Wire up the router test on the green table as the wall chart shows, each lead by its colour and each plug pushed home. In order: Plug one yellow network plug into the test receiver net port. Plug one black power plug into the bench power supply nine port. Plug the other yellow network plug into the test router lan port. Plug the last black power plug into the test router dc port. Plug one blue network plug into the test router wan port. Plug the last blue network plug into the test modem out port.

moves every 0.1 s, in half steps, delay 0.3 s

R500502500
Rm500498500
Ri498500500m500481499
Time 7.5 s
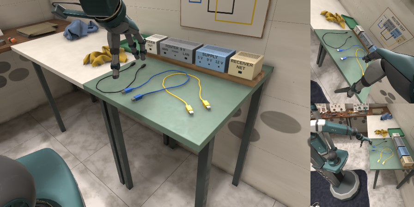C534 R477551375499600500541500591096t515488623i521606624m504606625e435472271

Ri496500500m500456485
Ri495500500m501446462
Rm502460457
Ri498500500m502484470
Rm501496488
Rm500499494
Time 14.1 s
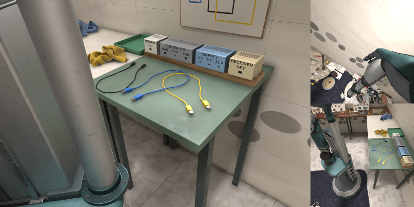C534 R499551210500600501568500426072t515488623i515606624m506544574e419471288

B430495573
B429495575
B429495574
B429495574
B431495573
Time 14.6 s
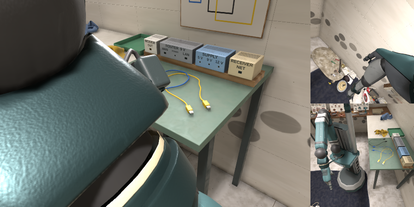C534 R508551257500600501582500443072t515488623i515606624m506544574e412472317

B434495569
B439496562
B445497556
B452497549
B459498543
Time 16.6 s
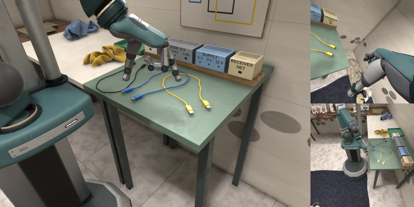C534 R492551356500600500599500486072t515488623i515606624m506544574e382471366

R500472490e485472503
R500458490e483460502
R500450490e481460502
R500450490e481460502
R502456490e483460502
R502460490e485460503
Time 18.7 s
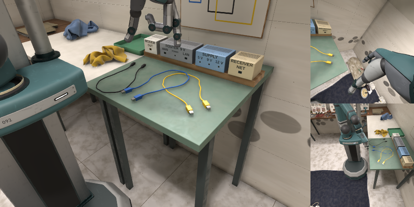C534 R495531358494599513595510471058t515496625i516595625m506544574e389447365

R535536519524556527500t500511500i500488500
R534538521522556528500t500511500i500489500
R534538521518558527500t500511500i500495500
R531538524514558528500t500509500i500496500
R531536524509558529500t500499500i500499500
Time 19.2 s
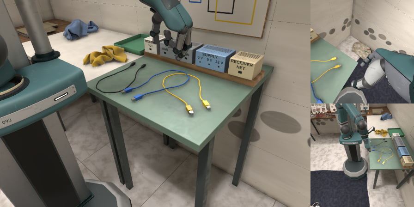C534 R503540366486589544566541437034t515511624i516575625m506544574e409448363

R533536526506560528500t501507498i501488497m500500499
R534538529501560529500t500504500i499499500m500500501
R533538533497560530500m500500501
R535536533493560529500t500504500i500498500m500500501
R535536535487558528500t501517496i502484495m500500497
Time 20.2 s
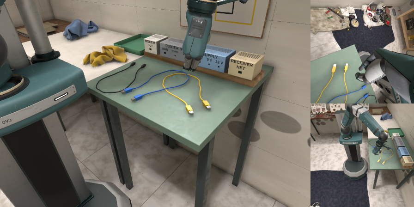C534 R521558383502585553456549425002t516534623i516558623m506543573e449465369

R535576533466548521500
R534594531467542519500
R527594523472532514500
R521580515479522509500
R515556508486514505500
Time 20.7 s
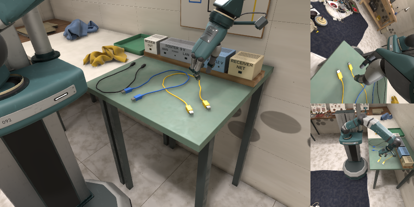C534 R529571392502596527417516447015t515526625i515568625m506544575e469489378

R510534502493508502500
R506518499
hold
R507502498500500500500
hold
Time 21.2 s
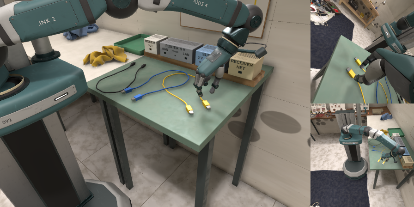C534 R533588396497600509407500463015t515526625i515568626m506544575e478514383

hold
hold
R502502499
hold
R503512497
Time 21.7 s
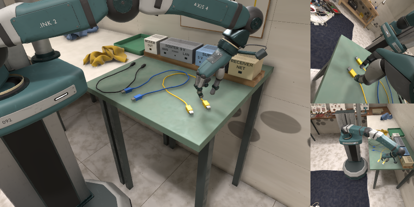C534 R534589396496600509407500463015t515526625i515568626m506544575e478516383

R503530495
R503540495
R503538497
R502526499
R504518499
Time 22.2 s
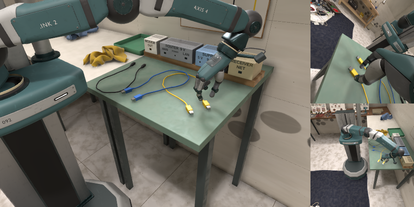C534 R533592396496600509407500463015t515526625i515568626m506544575e478517383

R504510499
hold
hold
hold
hold
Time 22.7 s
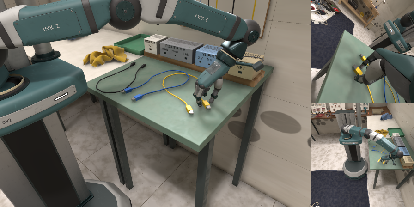C534 R533597396496600509407500463015t515526625i515568626m506544575e479520383

hold
R505504497
R507506496
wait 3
R507502498500500500500t500507500i500495500
hold
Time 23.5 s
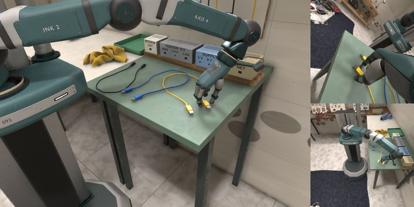C534 R534597395496599509407500463015t515526625i515568626m506544575e479521383

R507504498t500506500i500494500
Rt500505500i500494500
Rt500505500i501494500
Rt501503499i501496499
Rt501508497i502491497m500500498
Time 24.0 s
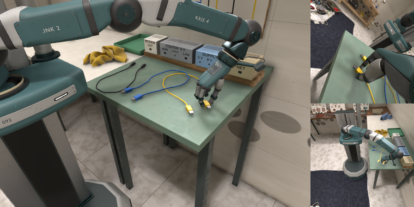C534 R534597395496599509407500464006t515532625i515562626m506544575e479522383

Rt501514495i502485494m500500497
Rt501516494i502485494m500500497
Rt502517494i503485494m500500497
Rm500500497
Ri502485495m500500497
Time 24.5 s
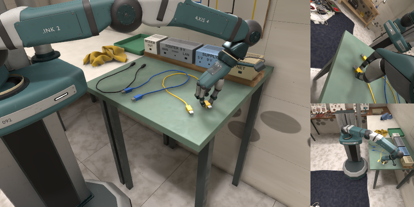C534 R534598395497599509407500464003t515534624i516559625m506544572e479522383

Rm500500497
R505498497
R505480497502496499500t503515495m500500497
R507460498509490496500
R509460498523474491500i503484494m500500497
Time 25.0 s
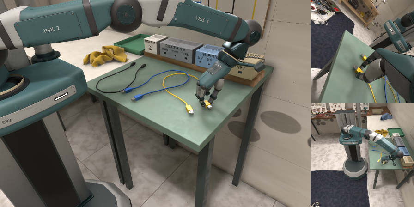C534 R534597395497599509407500464003t515535624i516560625m506544568e479522383

R511472498534458486500
R513486499537450482500m500501498
R513490499535448482500
R514492501534446479500
R514494501530444478500
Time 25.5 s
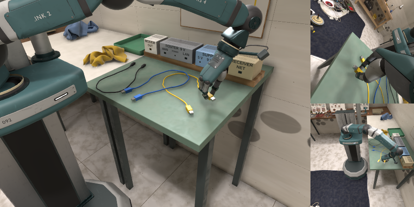C534 R536590396500597524415513449003t515534624i516560625m507544564e477508381

R514494503528442478500
R513496505524442477500
R515496506522440477500
R515496506518440478500
R515498506516438477500
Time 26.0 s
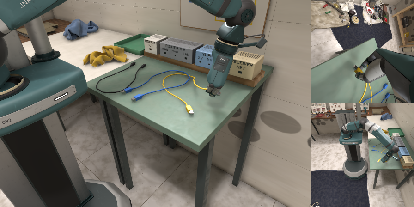C534 R539587397497585552459546421003t515534624i516560625m507545563e471494378

R515500506512438476500
R515500508510438474500
R513502507506438475500
R513502507504438474500
R513504505502440474500
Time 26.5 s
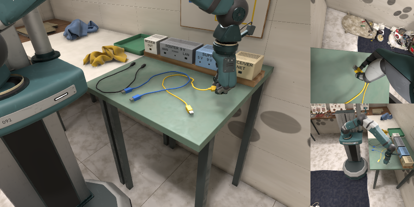C534 R542586399482580557516560422003t515534624i516560625m507545563e467486376

R515504506498438473500
R513504505496438474500
R511506505494440474500
R512508503490440473500
R512508503488440472500
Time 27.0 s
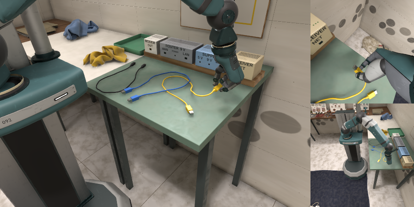C534 R545586401472586544568550446003t515534624i516560625m507545563e464482376

R511510505486442472500
R509510504484442471500
R510510502480442471500
R510512502478444470500
R508518502478446470500
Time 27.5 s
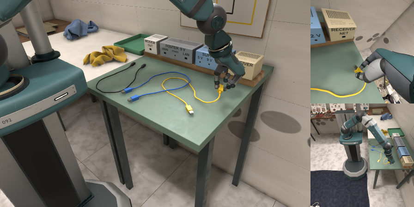C534 R547588403478596519596525488003t515534624i516560625m507545563e462480377

R506526499480454472500t504516495m500500499
R507534498482464479500
R505534495491480487500
R504530493497492495500
R502520490
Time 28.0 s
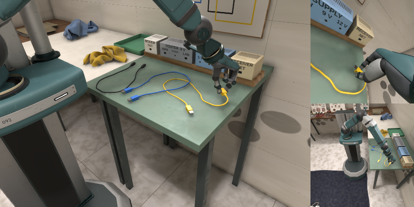C534 R549592404500600493595502531003t516534624i516560625m507545563e462479379

R504512491
hold
hold
R503504488t501516495
hold
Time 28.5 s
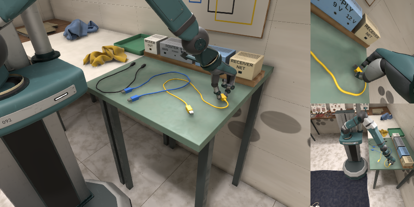C534 R550597405504599490593500537003t517534624i516560625m507545562e464482380

hold
hold
R503502488
R504502484
hold
hold
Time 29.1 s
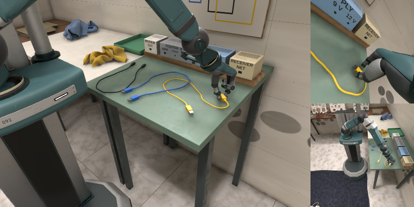C534 R550598405504599490593500537003t517534624i516560625m507545562e464482380

R502502490
hold
R502502490502500500500t501515495i502485495
R505504489510510502500t500513496i501487496
R505504487519524505500t500512496i501488496
R504504483529540507500t501511496i502488496
R504504483537550507500t501510497i502489496
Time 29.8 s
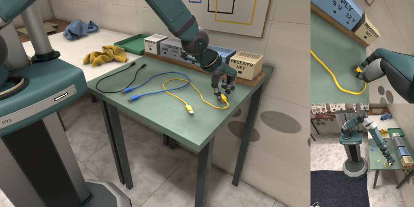C534 R549597404504599490593500536003t517534624i516560625m507545562e464482380

R502504482542554504500
R500506482545554501500i501490497
R498508481547554495500
R498510481550552489500t502510497
R496510483551548486500
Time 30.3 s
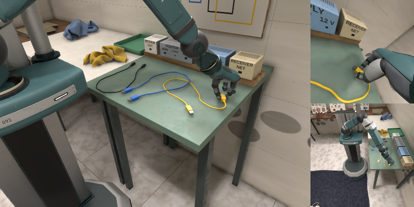C534 R550597404501599516600499500004t515534624i516560625m507545562e464482378

R496512483552542480500
R496512485554538474500
R496514485553532470500
R495512486549524469500
R497512487540516473500
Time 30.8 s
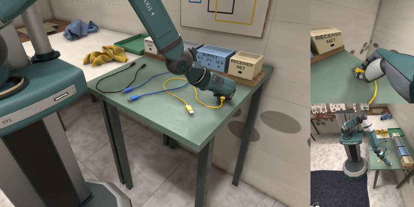C534 R549598403527582551589499455003t515534624i516560626m507545562e465483377

R498510489528510478500
R500508490518506486500
R502506490510502492500
hold
Rt500509498
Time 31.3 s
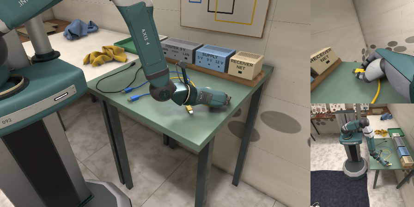C534 R549599403555549568578499437004t516534624i515560626m507545562e471493377

hold
hold
hold
R529482474495502505500t500511496i502488496
R554462457487502509500t501514495i503486495
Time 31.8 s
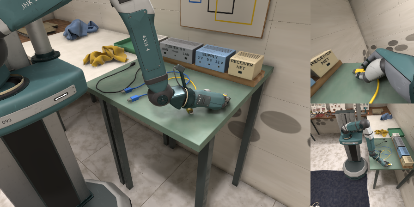C534 R549599403557544569577499436004t516534624i515560626m507545562e472495378

R564450450485502511500i503485495
R561452451485502513500
R554460454487502511500
R544468461490500508500
R528480468492500506500
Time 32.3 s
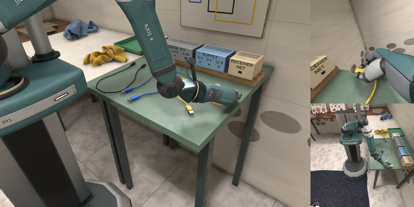C534 R557592397556552565576498435003t516534624i517560626m507545562e470489374

R520486476
R510496484498500501500
hold
hold
hold
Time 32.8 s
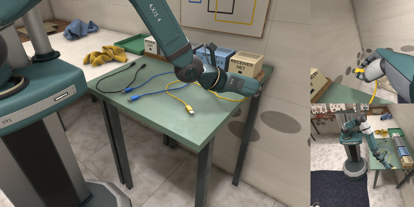C534 R566585390553561559576498434003t516534624i517560626m507545562e467485370

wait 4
B499500500
B491500500
B478500500
B464500500
B452500500
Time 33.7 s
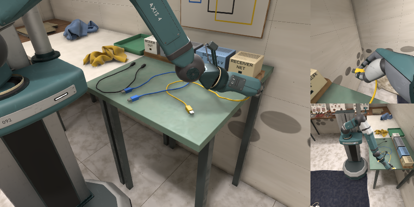C534 R566585390553561559576498435003t516534624i517560626m507545562e467484370

B443500499
B438500499
B438500499
B441500499
B450500499
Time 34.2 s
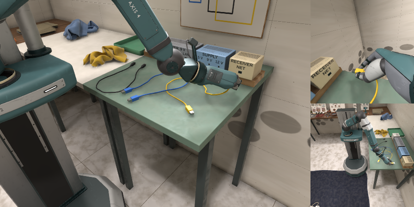C534 R552585404553561559576498435003t516534624i517560626m507545562e452484384

B460500500
B474500500
B488500500
hold
hold
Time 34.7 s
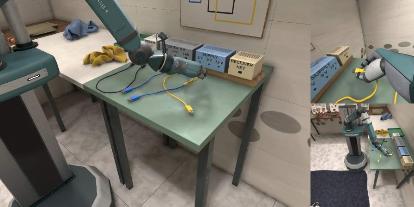C534 R531584422553561559576498435003t516534624i517560626m507545562e432485402

hold
hold
hold
Rt502514496
hold
